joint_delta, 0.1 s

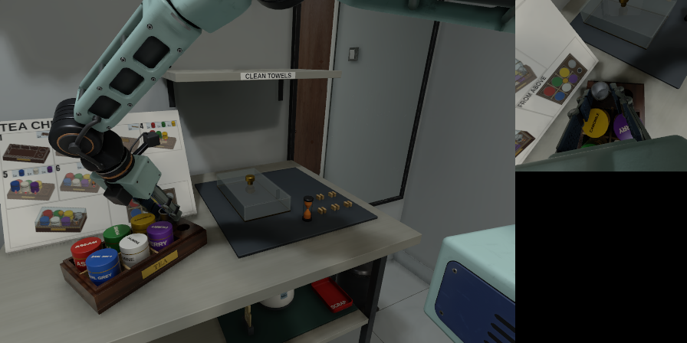R joints -44 70 15 61 120 -61 119, 558 412 75, 49 -32 -81, -54 -84 0, 42. Torso joints 436. Camera -45 353 393, 90 -24 -36, -26 -97 0

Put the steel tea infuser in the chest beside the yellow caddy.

R501499501501500500499507
